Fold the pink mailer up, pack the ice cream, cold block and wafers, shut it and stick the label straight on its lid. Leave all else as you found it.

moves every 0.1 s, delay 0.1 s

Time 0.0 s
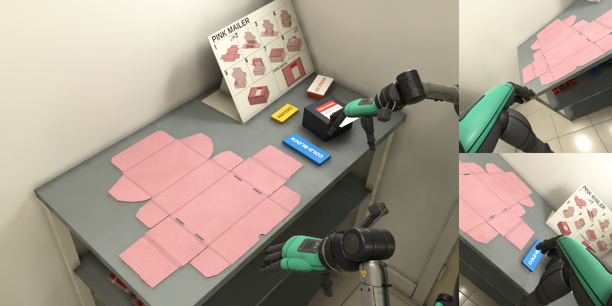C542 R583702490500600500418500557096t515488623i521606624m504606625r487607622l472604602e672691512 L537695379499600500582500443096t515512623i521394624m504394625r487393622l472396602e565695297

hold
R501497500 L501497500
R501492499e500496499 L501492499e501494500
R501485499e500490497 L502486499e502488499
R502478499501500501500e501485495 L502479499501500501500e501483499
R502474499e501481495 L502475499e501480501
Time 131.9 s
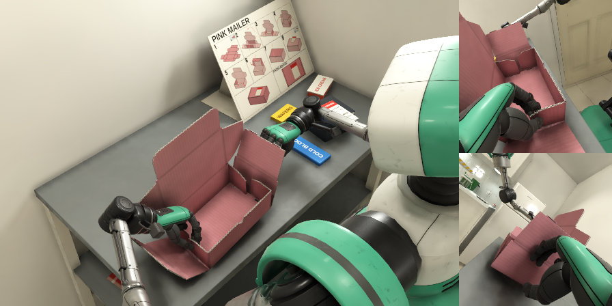C542 R526719478453572450450431448039t515520625i524574625m506573625r490540566l479539560e608682455 L479728423534593488437513423000t515458623i523446624m504444624r490457556l479458549e476681337

R479503480504500497500
R480505481504500496500m500503501
R481508481504500496500m500506501
R483511484505500495500m500506501 L501505500t502477489i499503499
R490512490505500495500m500505501 L500502500499500499500
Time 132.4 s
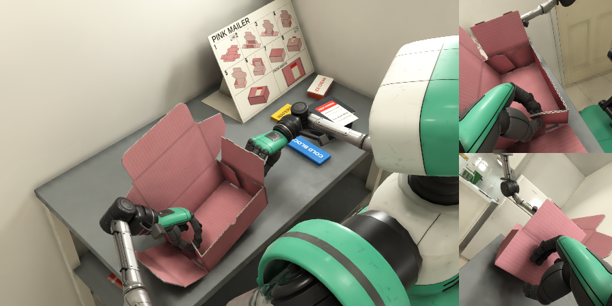C542 R517720469456577454446437444037t515520625i523572625m506572624r490540566l479539560e608685452 L479729423535593487437513424000t515459623i523449623m510443625r490457556l478458550e476681337

R494512493505499495500i500503501 Lt504476489i499501500m495516492
Ri500504501m500508503
Rm501511503 L500503502t507477489m497518491
Rm501513503 Lt508476489i499505497m502514493
R496503496i501505501m502514503
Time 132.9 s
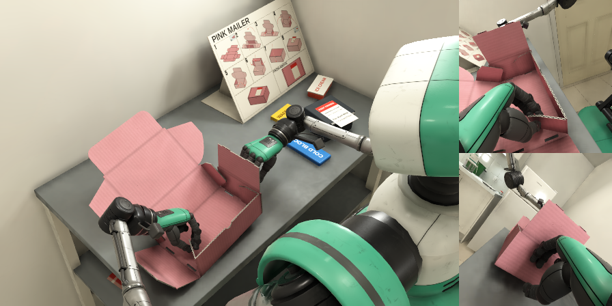C542 R516723468460581458443442442035t515520625i523572625m505568624r490540566l479539560e608685452 L479729422535592485436512424000t509461623i522450623m502444625r490457556l478458550e476681337

Ri501506500m502515503
Rm502515503
Rm502515502
Rm502515502 Li500502499
R497504496m502515502
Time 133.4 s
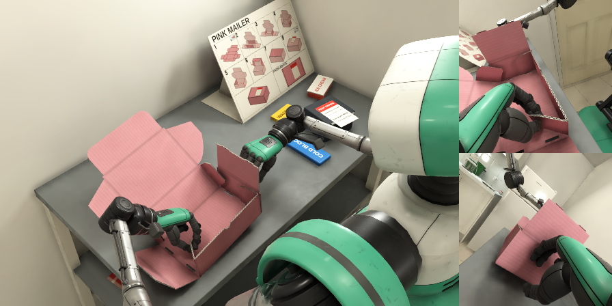C542 R516723468459581458443442442039t515520625i524575625m506572625r490540566l479539560e608685452 L479729422535592485436512424000t511461623i522452621m506443625r490457556l478458550e476681337

R499508499
R501511501
R503512503m502514501
R504511504i500498500
R505509507i500497500m502510500
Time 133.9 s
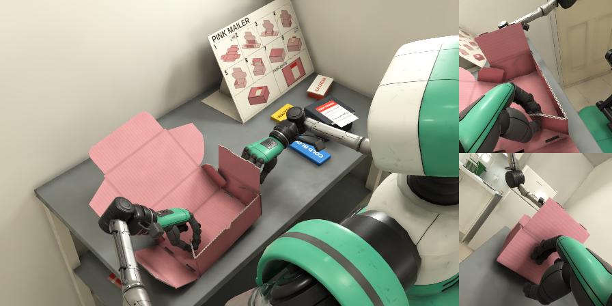C542 R518727470460581458443442442043t515520625i524577625m507578626r490540566l479539560e607684452 L479729422535592486437512424000t511460623i522451622m506443625r490457556l478458550e476681337

R507505511m501507500
R511497518m501503500
R516490526m500499500
R521484534m500497500 Lt505479490i498508497
R522479538m499495500
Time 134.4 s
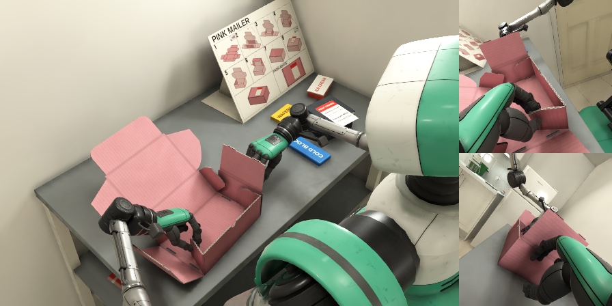C542 R523726478460582458444442441044t515519625i524575625m508583626r490540566l479539560e605680456 L479729423536592486437513424000t513458622i523447623m506443625r490457556l478458550e476681338

R520473538m499494500
R512466532503499497500t500494500i500506500m499500499
R499456524510495491500t500488500i500512500m499507499
R488448513517492485500t500483500i500516500m499514499
R483444500521490482500t500482500i500518500m500517500e499472514
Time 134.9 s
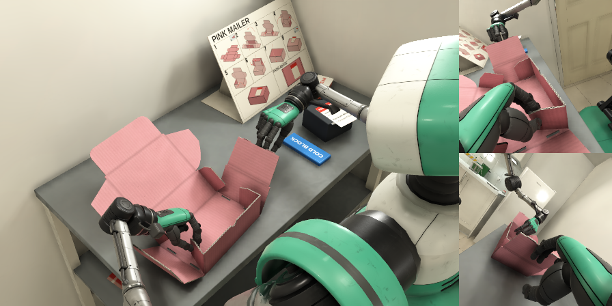C542 R528710495468588464443452434056t515512625i524583626m506583625r490540566l479539560e601667465 L479729423535592486437513423000t513458622i522447623m506443625r490457556l478458550e476681337

R486452491518492485500t500482499i499515500m500518500
R493472492510496491500t501484498i499514499m500515500 Lt504480491m499514493
R499491498503499497500i500509499
R501500501
Rt500499500
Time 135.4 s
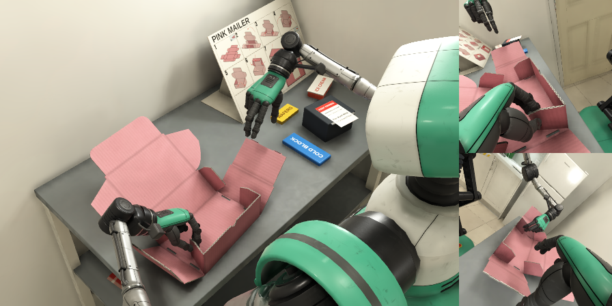C542 R525695494487597482443478421096t515488623i524605624m506605625r490540566l479539560e601661467 L479729422535592486437513423000t512458622i522448623m504444625r490457556l478458550e476681337

Lm501512493
hold
R500500499
R500499499
hold
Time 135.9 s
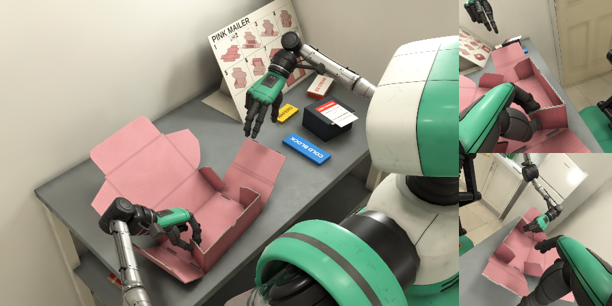C542 R525695493487597481443477421096t515488623i524604625m506606625r490540566l479539560e601661467 L479729423535592486437513423000t512458622i522447623m506444625r490457556l478458550e476681337

hold
hold
R488499482502500499500 L500501499
R477498463504501498500 L499501498
R470498452505501498500 L498501497
R470497453505502498500 L498501497
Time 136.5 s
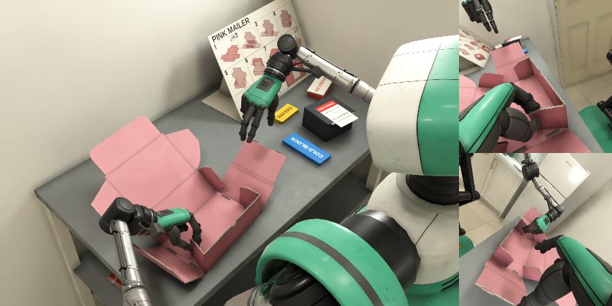C542 R519694484488598485442481421096t515488623i524604625m506606625r490540566l479539560e602665466 L479729422535592486437513423000t512458622i522447623m506444625r490457556l478458550e476681337

R470498453505501498500 L498501497t503480492i499509496
R471500454505501498500 L498501497
R471508456505501499500 L499501497
R473518459505502499500e489508492 L499501497
R477531466505502499500
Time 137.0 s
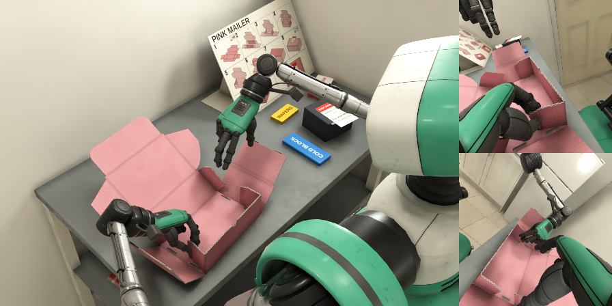C542 R504696462492599494440490421096t515488623i524604625m506606625r490540566l479539560e597670462 L478729421535592486437513423000t513458623i524447624m506444624r490457556l478458550e476681336

R481540473504502498500
R485548479503501499500
R488550484503501499500
R492552489
R495552493 Lt501481491m499511495
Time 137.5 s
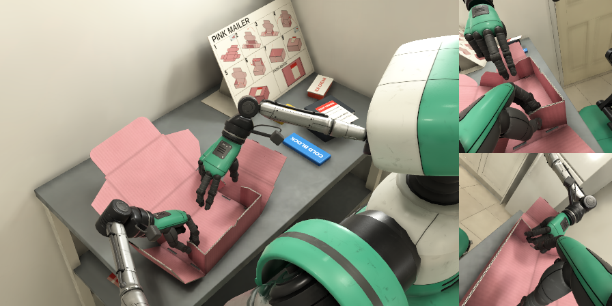C542 R496717450495600501438497422096t515488623i524604625m506606625r490540566l479539560e593677455 L478729421535592486437513423000t513458623i524446624m506444624r490457556l478458550e476681336

R497553496
R499551499
R500540500
R500527500 Lt501486494i498508497m501507497
R501514501 Lt500495498i499503499m500503499
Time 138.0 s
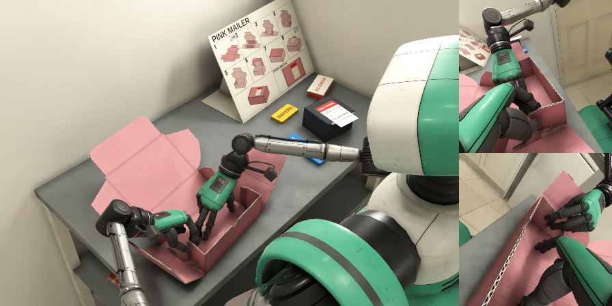C542 R495739448494600500438496422096t516486623i524604625m507606625r490540566l479539560e590682450 L478729421535593486437513423000t513458623i524446624m504445625r490457556l478458550e476680336

R503514501 Lt500501500i500499500m500499500
Rt499503501i500502499m499501501 Lt500501500i500499500m499499500
Rt499504501 Lt500502500i500498500m500498500
Ri500503499m499502501 Lt500502500i500498500m500498500
Rt499505502 Lt501507500i501494500m500494500r500501501l500501501
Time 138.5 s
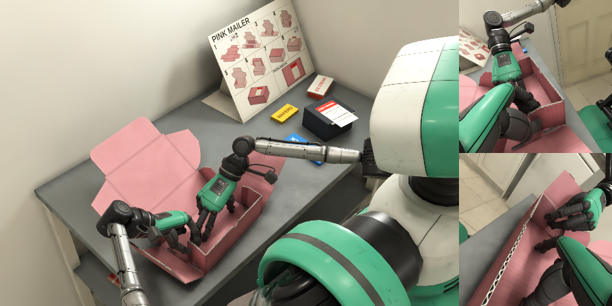C542 R495740448493600501437496422096t515485622i524603625m507605625r490540566l479539560e590682450 L478729420535593486437513423002t512461623i523444624m504442625r490457556l478458550e476681336

Rt499506502i500504499 Lt502508501i500493501m501495500r500500503l500501503
Rt499506502m499502502 Lt502507501i500495501m501496500r500502506l501502506
Rt499506502i501500500 Li500497501r500501503l500501504
Rt499506502i501500500m499502502 L498500501t501504501i500497501m501497501r500503504
Rt499506502i500501500 L497497500t501504500i500496500m501496500r500502503l501502503
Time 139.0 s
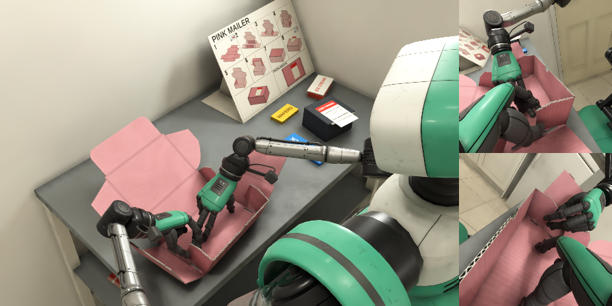C542 R495739448492600501437496422096t515486622i524606624m507606625r490540566l479539560e591682450 L479729420535593486437513423017t514469624i524437625m505437625r490459561l478460555e476681336

Rt499506502i499500500m499502501 L496493498500499501500i500497500m501497500
Rt499507502 L496487497504494504500t500503500i500497500m500497500r500500502l501501504
L498484496508489508500r500500502l500500502
L499482494510486511500
L500478495511486512500r500499501
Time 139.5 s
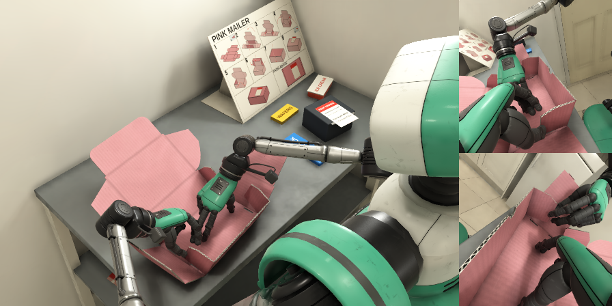C542 R495739448493600501437496422096t515487623i523606624m507606625r490540566l479539560e591682450 L478724419528596496444513418026t515474624i524433625m506432625r490461565l479462559e475680324

L499466498512490512500l500499500e494487463
Rt499508502 L497457502511496513500
L490463509507500511500
L484477516503501507500
L480487521501500505500
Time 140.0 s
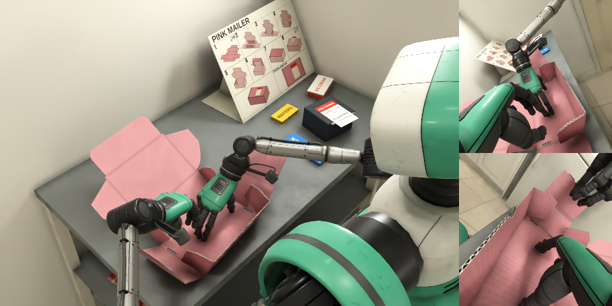C542 R495739448493600501437496422096t515487622i523606624m506607625r490540566l479539560e591682450 L476707420507599515449516415027t515474624i524432625m506432625r490460566l479461559e471675315

Rt500509503 L479489522501500505500
L479489521501500505500
L479491521500501505500
Rm498502501 L478498520500500505500
L477506518500500506500
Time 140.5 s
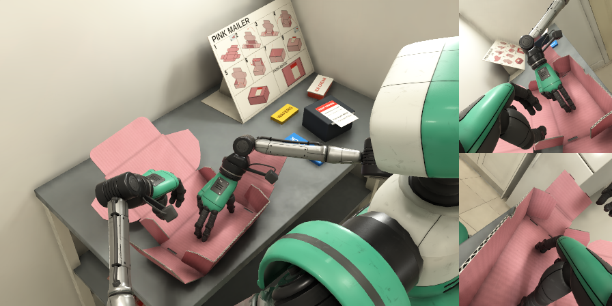C542 R495739448493600501437496422096t515487623i523606624m507607625r490540566l479539560e591682450 L466701430498599516447513416027t515474624i524432625m506432625r490460566l479461559e469673327

Rm498501500 L479516513501500506500
L483523509501500506500
L485528505501500506500
Rt500509503 L487527504501500505500
L492519503500500503500
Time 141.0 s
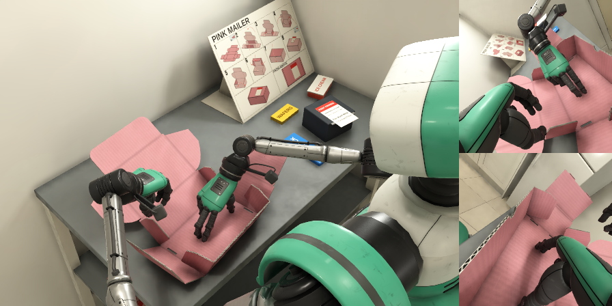C542 R495740448493600501438497422096t515487623i523606624m506607625r490540566l479539560e591682450 L457710435488598517446508416027t515474624i524432625m506432625r490460566l479461559e471675330

hold
hold
Rm498501502
L497501501
Rt500510503 L497510501t500499500m500501500
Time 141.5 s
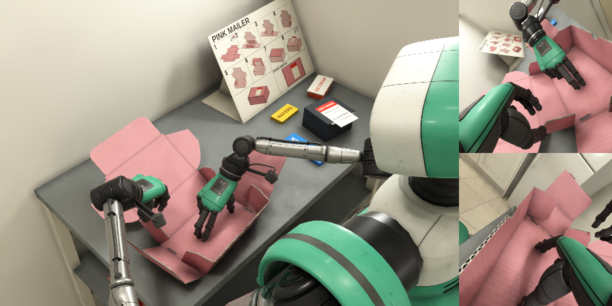C542 R495739448493600501438497422096t515488623i523606624m506607625r490540566l479539560e591682450 L456713435486598517446507416027t515474624i524432625m506432625r490460566l479461559e471675330

Rm499500501 L497526500500499500500t501492498i499504499m500504498r500500499l500500499
L499531499t500498500i500502500m500503500r500500501l500501500
L498520500t500496500i500504500m500505500
L498506501i500503501r500500501l500500501
Li500504500m500505500
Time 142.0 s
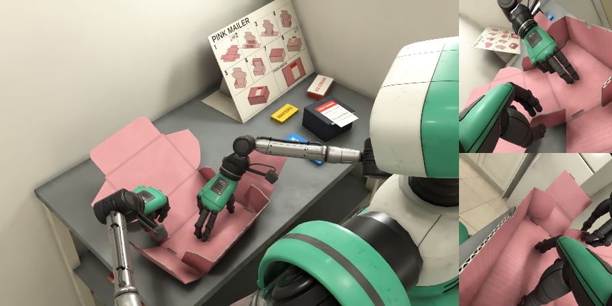C542 R495739448493600501438496422096t515488623i523606624m506607625r490540566l479539560e591682450 L455722435486598517447507416018t515469624i524436625m506437625r490460566l478461559e473678330

Lt500497500i500505500m500505500
Lt500497500i500506500m500505500
Lt500497500i500505500m500505500
Lt500497500i500506500m500505500
Lt500497500i500506500m500505500
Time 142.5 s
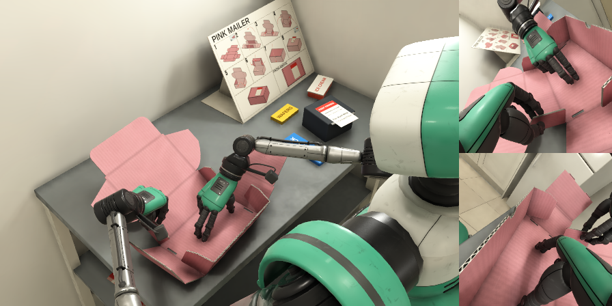C542 R495739448493600501438496422096t515488623i523606624m506607625r490540566l479539560e591682450 L456722435486598517447507416007t515466624i524444626m506445625r490460566l478461560e473678330

Rm498499502 Lt500496500i500506500m500505500
hold
Lt500496499i499503499m500503499r500500499
Lt501485494i498507496m499507495r500500497l501500498
Rt500509502m499499501 Lt503476489i497511494m499511492
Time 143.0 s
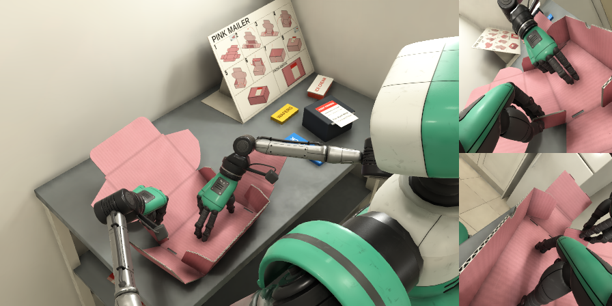C542 R495739448492600501438496422096t515488623i523606624m506607626r490540566l479539560e591682450 L456722435486598517447507416000t515463624i523450625m506448626r490460565l478461560e473678330

Lt503474488i497512494m499513492r500500497l501500497
Lr500500497l501500497
L499500501
L499500501499500500500r500500497l500500498
L500500500501500503500r500500497l500500498
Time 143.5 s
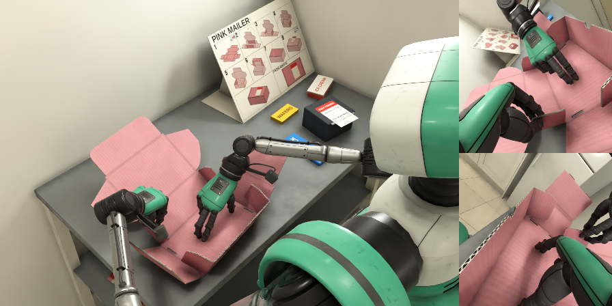C542 R495739448493600501438496422096t515487623i523606624m506607625r490540566l479539560e591682450 L456722434486598517447507416000t515461623i523450625m505448625r490460561l479461555e473678330

Rt500511503 L503500498504499509500
Rm498499501 L508501494507498515500r500499497l500499498
L514502491509497520500
L518504489508497520500
L520506489506497518500r499499498l500499498
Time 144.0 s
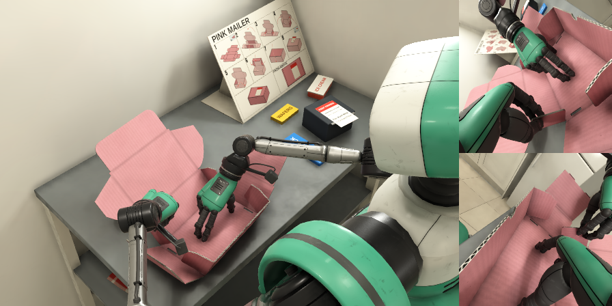C542 R495739448493600501438497422096t515487623i523606624m506607625r490540566l479539560e590682450 L461721431461588527448503415000t515461623i523450625m505448625r491459558l479460553e475679318

Rt500511503 L519507490503497513500
L517508491500498507500
L514509491498498502500r500498499l500499499
L512511491
Rm498498501 L510510493
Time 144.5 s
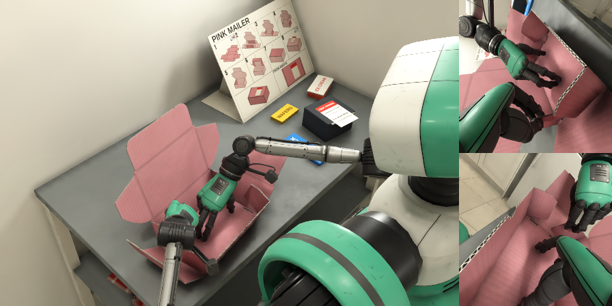C542 R495739448493600501438497422096t515487623i523606624m506607625r490540566l479539560e591682450 L469725427449581527451498413000t514462623i523450625m505449624r490457556l478458551e479682311

L505507496
Rt500512503
Rt500512503
R501514501
R501513501
R503506502 L500504499
R505498504t500509503i500498501m499495501 L501505498
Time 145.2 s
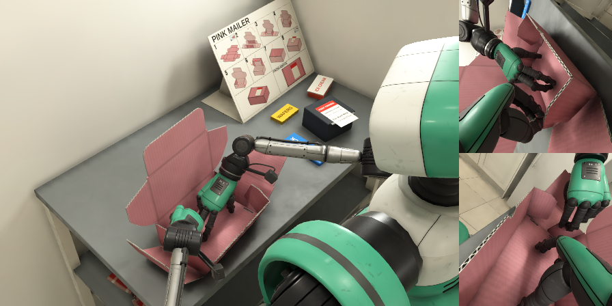C542 R495739448493600501438497422096t515488623i523606624m506607625r490540566l479539560e591682450 L470726426449581527451498413000t514462623i523450625m505449624r490457555l478458551e480683310

R505490505t500509501i500492501m500489500 Lt505475489m500511495
R505482504t501510500i500489501m501488500
R504477503499500501500t500509499i501488500m501489499
R504477503498500501500t500507500i501489500m501488500
R503478502497501501500i500489500m500488500e505493507 L500504499
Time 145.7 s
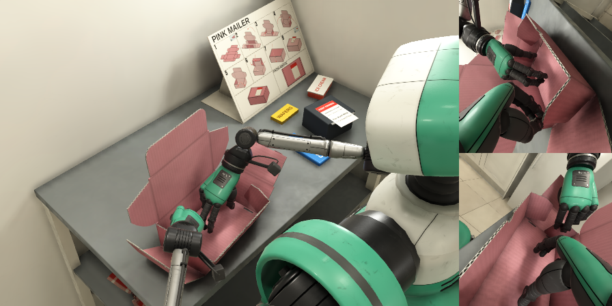C542 R497732450493600501438497422075t515503627i524592625m506593625r490540566l479539560e594681453 L471726426449581527451498413000t514462623i523450625m505449624r490457555l478458551e480683310

R502478502497501501500t500502498i500488500m500488500
R502478502497501501500t500507499i500489500m500488500
R502479502497501501500t500510500i500488500m500488500
R504479503497501501500t500511500i500489500m500489500
R505479503497501501500t500511500i500494500m500495500
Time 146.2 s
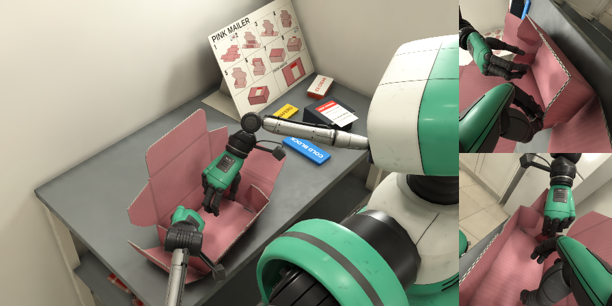C542 R499722451492600496436492423048t515511624i524575626m506574625r490540566l479539560e597678456 L471726426449581527451498413000t514462623i523450625m505449624r490457555l478458551e480683310

R508482505497501500500t500511500i500496500m500496500
R511484508497501500500t500503499i500496499m500497499
R514489511497501501500t501513498i499491498m500491498r500501498l500501498
R516493512497501501500t500502500i499500500m501500500r500501500l500501500
R517498512497502501500t500506500i500499500m500499500r500500499l500500499 Lt505474488i496513494m500510495
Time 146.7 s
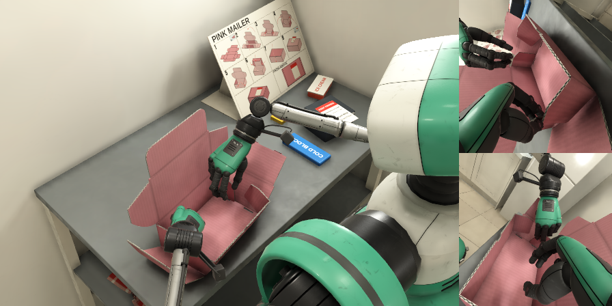C542 R504714455490599491435487425024t515525623i523564624m506565624r490540565l479539559e602677458 L471726426449581527451498413000t514462623i523450625m505449624r490457555l478458551e480683310

R517500512t500498501i501505501m500504501r500500501l500500501
R518503513498501501500
R518503513497501501500
R517503513t500499500i500501500
R516503512
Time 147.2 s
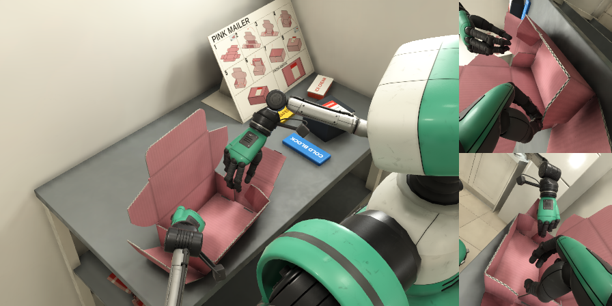C542 R513714461488598487433482427028t515525624i524569625m506568625r490540566l479539560e610677458 L471726426449582527451498413000t513462623i518450625m507449624r490457555l478458551e480683310

R511502508
hold
hold
hold
R499512501500499500500t500502500i500499500
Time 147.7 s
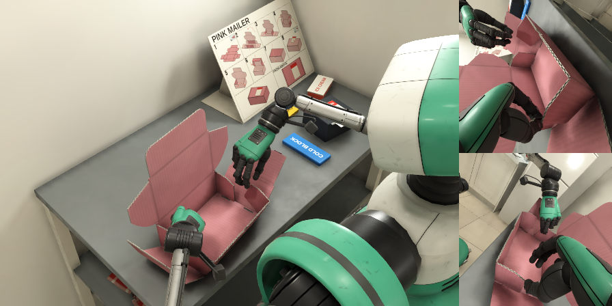C542 R516715464488598487433482428028t515525624i524569625m506568625r490540566l479539560e612677459 L471726426449582527451498413000t513461623i518450625m507449624r490457555l478458551e480683310

R498524502t500507498i499497499m500497499r500500498l500500499
R499529501t500503500i500496500m500496500r500499500l500499500
R499524500t500505499m500497500r500500499l500500499
R498515499t500498501i500500501m500500501r500500501l500500501
R497508498t500502501i500496501m500496501
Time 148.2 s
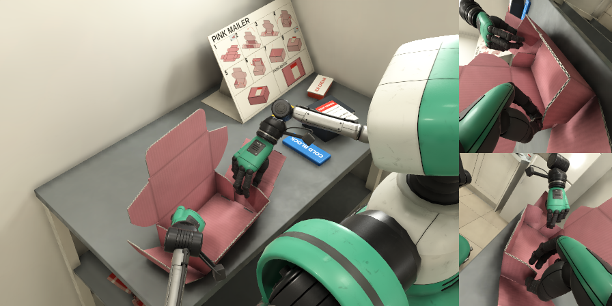C542 R516726464488598487434482427020t515530623i524565625m506565625r490540565l478539559e610680456 L471726426449582527451498413000t513461623i518450625m507449624r490457555l478458551e480683310

R498503498i500496500
R499501499t500503501m500496500
Rt501510497i499493498m500495498r500500499l501500499
Rt501518494i499490497m500492496r500500497l501500497
Rt502524491i498488496m499489495
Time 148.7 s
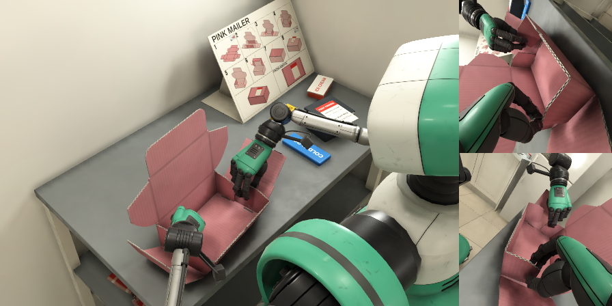C542 R515726463488598487434482427004t516538622i523557624m506558624r490540565l479539559e610680456 L471726426449582527451498413000t513462623i518450625m507449624r490457555l478458551e480683310

Rt502520491i498490496m499490495r500500497l501500497 Li501514494m498511495
Rt502517492i498491497m499490496r500500497l501500497
R499500500500500499500t502517492r500500497 Li502515493
R495502500498500496500r500500497l500500498 Li502516492m501509496
R490504500495500493500t502518492i499490496m500489495r500500497l500500498 Li501515493m502508496
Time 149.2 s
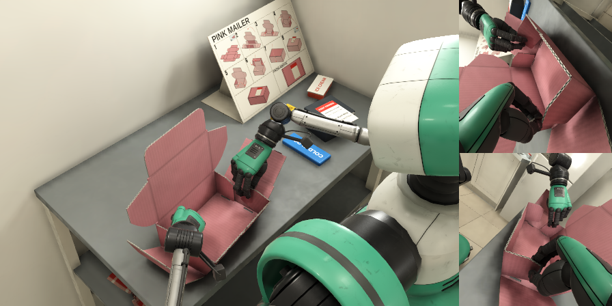C542 R515727464490598486434483427000t516542621i522554624m506556624r490540561l479539555e608680456 L471726426449582527451498413000t513462623i523450625m504449624r490457555l478458551e480683310

R489505502493500491500t503519492i499490496l500500498 Li498508497
R490506504493500491500 Li497504499m501509496
R492506505493500490500t503520491m499488494r500501498l500501498
R493507505492500489500 Li497509496m499511494
R494506504492500488500 Li496511495m498513493
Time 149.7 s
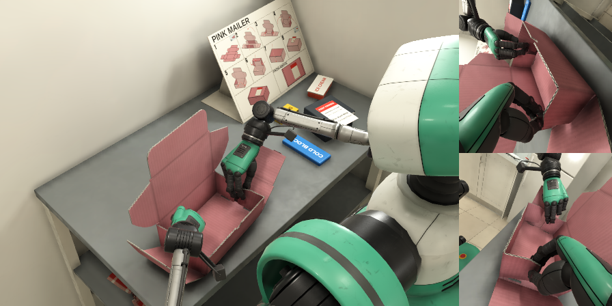C542 R511729465506596473431485429000t516542622i523553624m508556624r491541557l479540552e592676456 L471726426449582527451498413000t515461623i525449626m507448625r490457555l478458551e480683310

R495504503492500488500r499501499l500501499
R498505501495500491500 Lm500510494
R500507500497501495500
Rr499502500l499501501
hold
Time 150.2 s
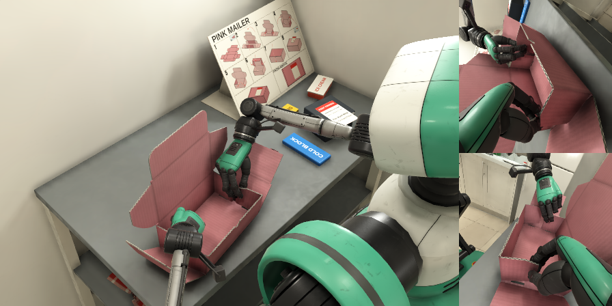C542 R510729465514593468430486430000t516542622i523553624m508556624r490542556l479541550e584672455 L471727425449582527451498413000t514461623i523449626m505448624r490457555l478458551e480683310

R501507501
Li498512495
Lt503487495i499506497m500505497
Lt499500500i499500500m500501500
Lt500501500i499499500m500499500
Lt500501500i500498500m500498500
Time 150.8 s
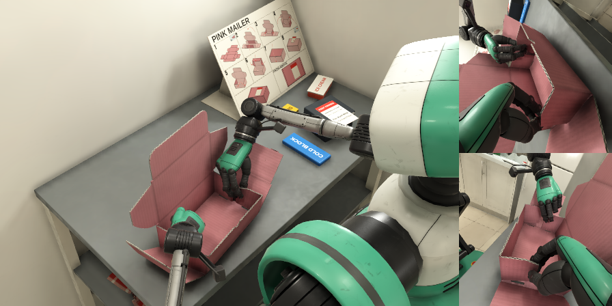C542 R510729465514594468430486430000t516542622i523553624m508556624r490543556l479542550e584672456 L471727425449582527451498413000t514463624i523448626m505448625r490457555l478458551e480683310

Lt500501500i500497500m500498500
Lt500502500i500497500m500497500
Rt504520490m497487493 Lt501507500i499491500m500492500r500502504l500501503
Li500492500
Lt501504501m501494501r500502507l501502506
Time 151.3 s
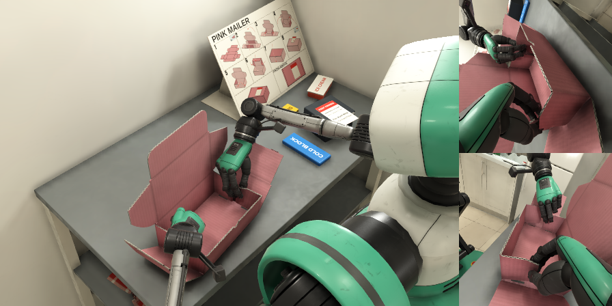C542 R510729465514594468430486430000t516542622i523553624m506556624r490543556l479542550e584672456 L471727425449582526451498413011t514467624i523442625m505442624r490458557l478459552e480683310

Rm501489495 Lr500500504l500501504
Lt501499501r500500503l500500503
Lt501499500r500500502l500500502
Lr500500502
Lr500500502
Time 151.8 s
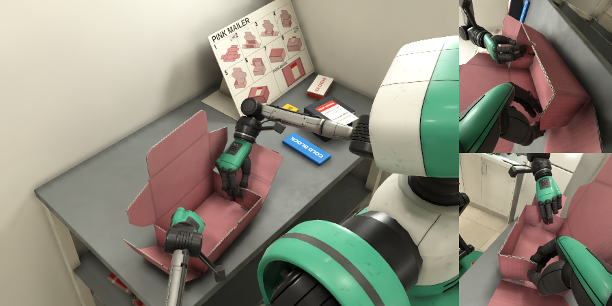C542 R510728465514594468430486430000t518542622i524554624m506554623r490543556l479542550e584672456 L471727425449582526451498413017t515469625i523437626m506438625r490459564l478460558e480683310

Lr500500502l501500501
hold
Lr500501501
Rt501520491i497490496m499491496 L499497501t500504500i500496500m500495500r500501501l500501501
L500490500
L501477499501501498500m500496500
L501463497501502496500
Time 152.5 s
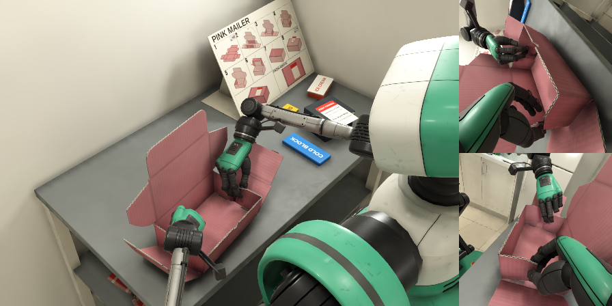C542 R510728465514594468430486430000t517542622i523554624m505554623r490543556l479542550e584672456 L472723425450582527450498413024t515473625i523434626m506433625r490460566l479461559e479681309

L496454490503504490500t500504500i500496500m500496500
L487455481505506483500t500509500i500490500m500491500
L478460473506507478500t500515500i500486500m500486500e487461466
Rt500520491i498489495 L472466469507508476500t500514500i500486500m500487500e500476468
L468476465507508476500e510493474
